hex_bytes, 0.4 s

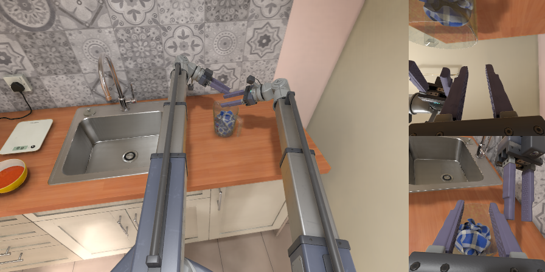R 90 576 777, -82 47 32, 26 -18 95, 42. L 105 576 853, 87 47 -16, 13 10 99, 29. Camera 1686, 0 72 70, 100 0 0

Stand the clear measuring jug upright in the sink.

72D7CE86B8008008007998D881A870800800800A2F
